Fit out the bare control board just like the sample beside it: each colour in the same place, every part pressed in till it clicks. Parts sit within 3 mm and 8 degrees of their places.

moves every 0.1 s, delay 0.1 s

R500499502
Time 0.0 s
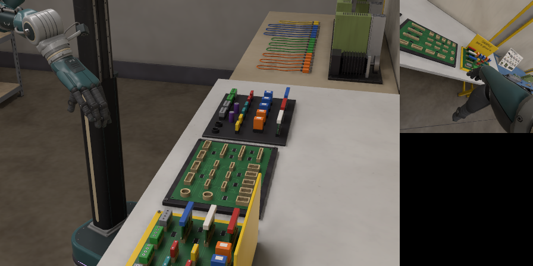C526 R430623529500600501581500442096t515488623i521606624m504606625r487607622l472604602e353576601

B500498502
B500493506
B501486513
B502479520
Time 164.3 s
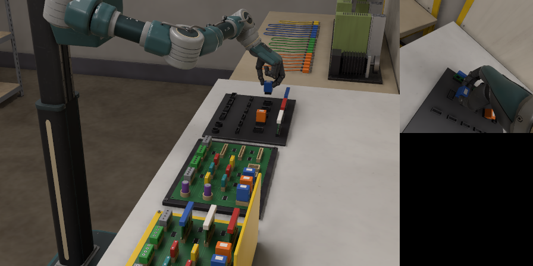C526 R554650655500600500597500474023t515527624i524565625m506564626r490540563l479539557e485600590

R490489454l501501498e490496456
R489496450r500500497l500500498e485500453
R488500448t501525492r500500497l500500498e482500454
R488500449e479499455
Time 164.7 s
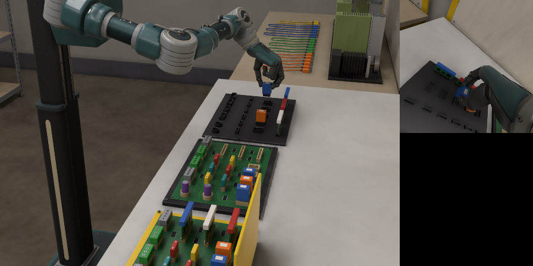C526 R550645633500600500597500474022t515527624i523564625m507564626r491540560l479540554e481598572

R489500449r499501498l500501498e477500458
R489500449e475499460
R489499449e472498461
R489499449r500501499l500501499e471494463
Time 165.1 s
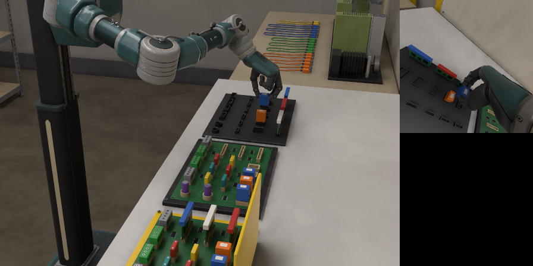C526 R545645611500600500597500474022t515527624i523564625m507564626r490541557l479541552e471597553

R489500449
R489499449
R489499449r500502499l500500499
R489499449
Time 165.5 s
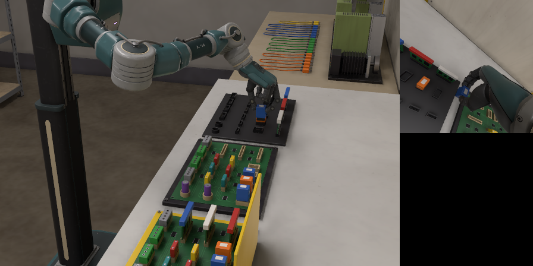C526 R541645588500600500597500474022t515527624i523564625m507564626r490541557l478542551e457595538

R488500449e467492476
R489499449e466492478
R489499449499500499500e467492481
R489500449e469492484
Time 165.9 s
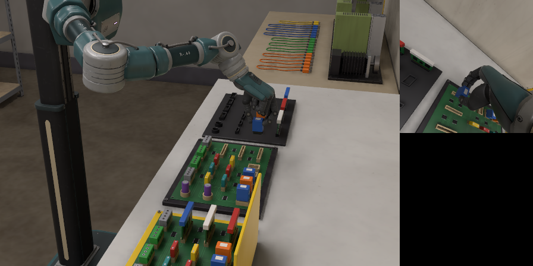C526 R536645565500600500597500474022t515527624i523564625m507564626r490543556l478542551e443592528

R489502449
R489506451
R490515455
R492520462
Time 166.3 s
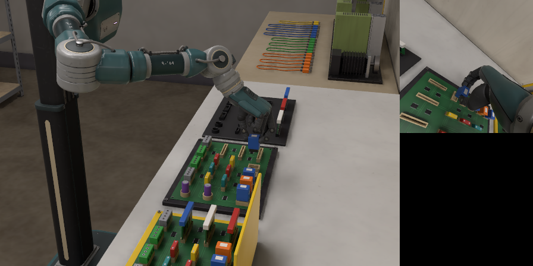C526 R531647542500600500597499474022t515527624i523564625m507564626r490543556l478542551e430590522

R494519475
R496513488
R498506497
hold
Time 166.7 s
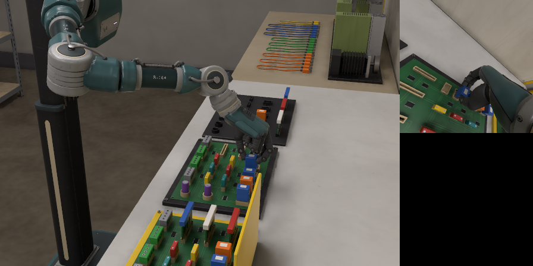C526 R529654533500600500597500474022t515527624i523564625m507564626r490543556l478542551e425591521

hold
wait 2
R500500502498499502500
R501501502497498504500
R501502503
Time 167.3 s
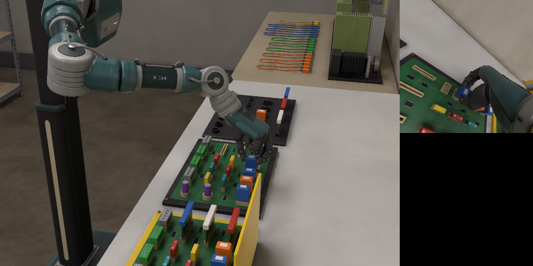C526 R529655532499600498597500475022t515527624i523564625m507564626r490543556l478542551e426592521

R500503502
R499504501
R499505501
R499507501
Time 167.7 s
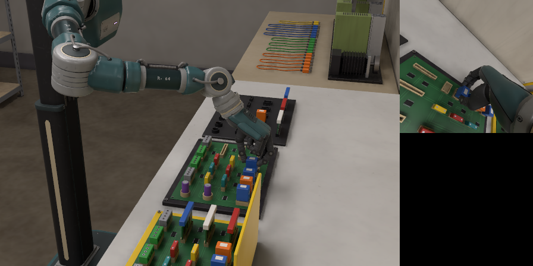C526 R530656533497600497597502476022t515527624i523564625m507564626r490543556l478542551e427592521

R499510501
R499513501
R499516501500500501500
R499515501i499490497
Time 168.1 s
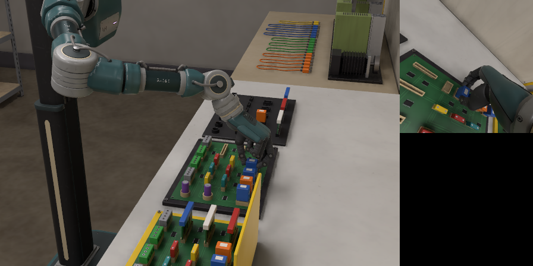C526 R530658533498600497597501476022t515526624i523564625m507564625r490543556l478542551e428593522

R499510501
R498505501e500497499
R498500501
R498498501t503525492i499489497
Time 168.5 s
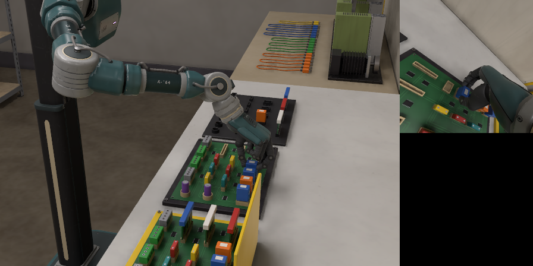C526 R530659533497600497597502476022t514526624i523563625m507563625r490543556l478542551e428593522

R498497501
hold
hold
R499498502t501513497i499494499m499493498
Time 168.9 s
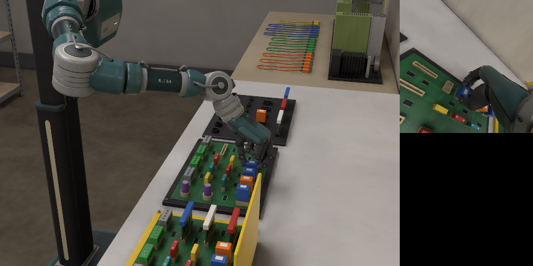C526 R530659532497600497597503476022t515526625i524564625m507563626r490543556l478542551e428592521

Rt500499500i500499500m500499500
R499494502i500501500m500501500
R499488502t500499500i500501500m500501500
R499481502t500498499i500502499m500502499
R499478504i500502499m500502499
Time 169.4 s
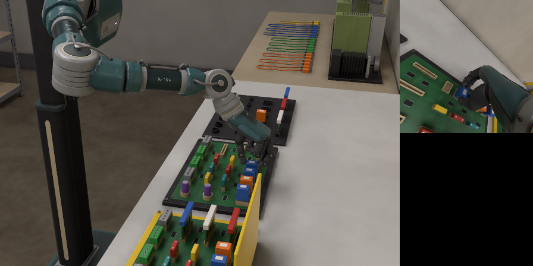C526 R530656533497600497597503476026t515524625i524565626m507565626r490543556l478542551e428591521

R501485513t500493500i500508500m500510500r500498504l500499503
R503494524t500491501i500512501m500513500r500499504
R506499537r500498507l501498506
R507500547500500499500t500496500l501499504
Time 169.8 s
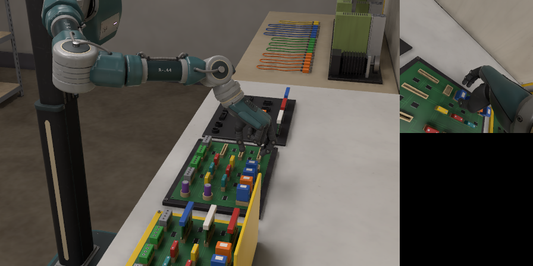C526 R530650536497600497597502476036t515520624i524570625m507571626r490542558l478541552e429590521

R508500552501500499500r500500503l500500503e523505510
R508499553r500500502l500500502
R508499553500501500500r500500502
R507500554500501499500m499500500
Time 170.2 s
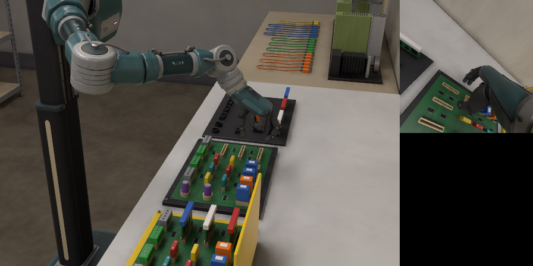C526 R534650559498600498597502476049t515514625i524578626m507579626r490541563l478540557e438593526

R507500553501500499500r500500502l501500501
R507499553e530506521
R508499553e531506524
R508499553500501499500l500500501e531506527
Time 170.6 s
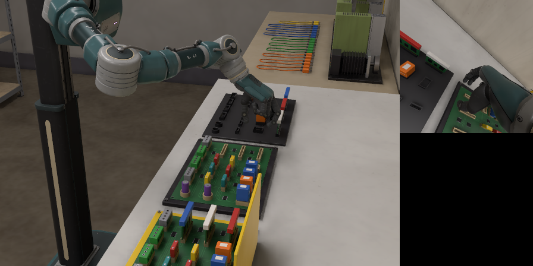C526 R538650581498600499597501475049t515514624i524578626m506579626r490541566l479540559e451597534

R508500553501501499500e530507529
R508500552e528506530
R507502548e525506530
R505503541500500499500
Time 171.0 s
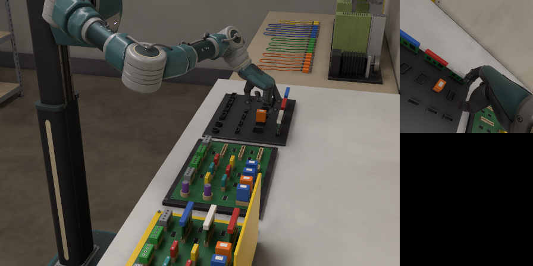C526 R542650604499600500597501474049t515514624i524578626m506579626r490541566l479539560e464599546

R503506527
R501508514
R500506506
hold
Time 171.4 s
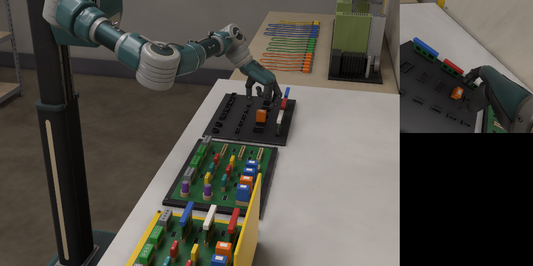C526 R544653616500600499597500474049t515514624i524578626m506579626r490541566l479539560e470602555

hold
hold
R500507501t500505500i500494500m500495500
R501515501
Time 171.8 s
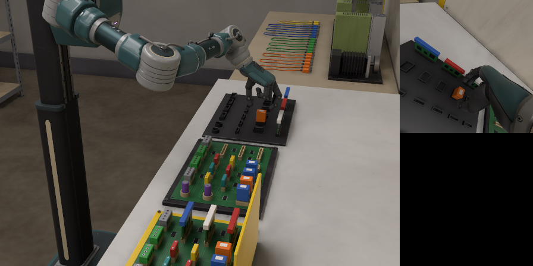C526 R544654617500600500597500474049t515514624i524578626m506579626r490541566l479539560e470602555

R500516501t500505500i500493500m500495500
R499511501t500505500i500493500m500495500
R499505501t500504500i500493500m500495500
Rt500504500i500493500m500495500
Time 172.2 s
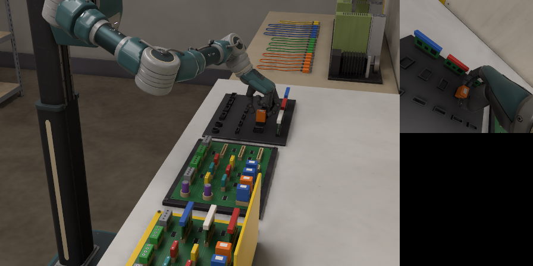C526 R544660616500600500597500474035t515521625i524569626m506572626r490541566l479539560e470605556

Rt500505500i500493500m500495500
Rt500505500i499493500m500495500
R499500501t500501500i499498499m500495500
R499499501m500494500
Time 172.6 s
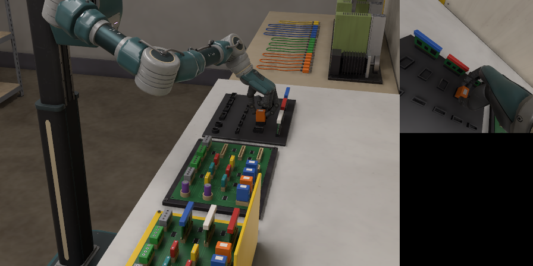C526 R544660616500600500597500474026t515524625i524564627m506566626r490541566l479539560e469605556

R499494501m500494500
R499488501t500508499i500494499m500498499
R499483501t501518496i499490498m500496497r500500497l500500498e502490497
R498482498t502527492i498487496m500492495e501489495
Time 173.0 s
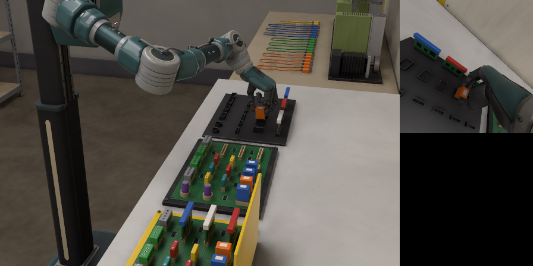C526 R544657616500600500597500474025t515523625i524562626m506563626r490541566l479539560e470605556

R497488489t503527491i498487495m500490495r500500497l501500497e496492490
R495496477i498486495m500489495r500500497e489496483
R493499464i498485495l501501498e480497474
R492499454t504525492m499488495r500500497l500500498e474496469
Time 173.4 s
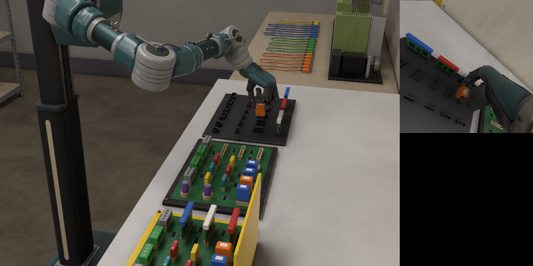C526 R543653609500600500597500474022t514526624i525562626m507564625r490541562l479540556e468601551

R491500449r500500497l500500498e471494468
R490500449e469492469
R491499449r500501497l500501498
R491499449
